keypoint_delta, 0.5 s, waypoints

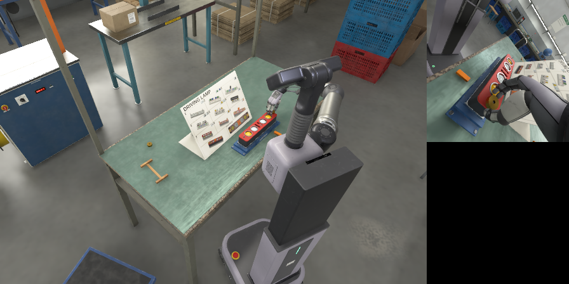R 343 1020 1177, 0 100 0, -72 0 -70, 33, tips 12 16 104, 20 62 105, 6 62 105, -8 34 55. Base. Camera 1915, 1 74 68, 100 -1 0

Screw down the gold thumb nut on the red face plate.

R499501500491500490510500510t500504500i500491500m500493500r500500499 B500500500
